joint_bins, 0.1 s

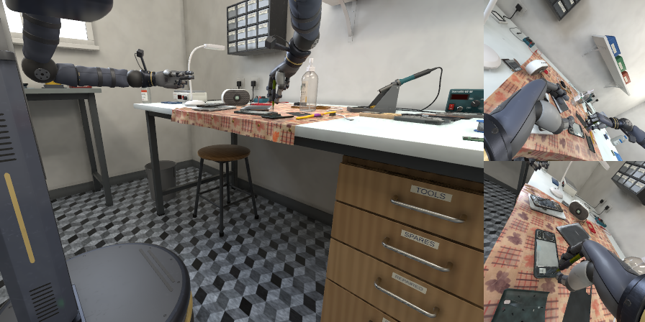R joints 66 38 -86 69 117 -43 -58, 601 -141 816, 0 15 -99, 37 92 14, 16, tips 15 32 124, 24 62 125, 6 63 125, -10 40 63, -21 40 57. L joints -17 27 6 103 121 -36 -4, 471 230 904, 29 -96 0, -96 -29 0, 35, tips 15 -22 124, 24 -72 125, 6 -72 125, -10 -40 66, -22 -39 59. Torso joints 703. Base. Camera -69 -724 856, 63 72 -29, 75 -66 0

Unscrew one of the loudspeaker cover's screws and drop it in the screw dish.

136 132 112 140 110 149 166 42 128 128 128 128 128 128 128 128 128 128 128 129 128 128 128 128 128 128 127 128 128 128 92 128 128 128 128 128 128 128 128 128 128 128 128 128 128 128 128 128 128 128
